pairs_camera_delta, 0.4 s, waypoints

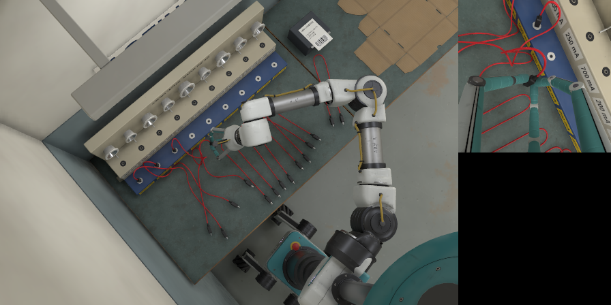R -58 -37 1453, -49 7 87, 19 -97 18, 4, tips 0 -17 197, 0 3 198, -6 2 200. Base. Camera 1525, 0 -18 -98

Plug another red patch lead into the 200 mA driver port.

position x=-64 y=-42 z=+14 rotation rx=+3.9 ry=-24.4 rz=-0.4 grip=+74 thumb thumb_x=+0 thumb_y=+40 thumb_z=-19 index index_x=-49 index_y=-32 index_z=-40 middle middle_x=+56 middle_y=-31 middle_z=-43 | base forward=+0 left=+1 turn_left=+0.0
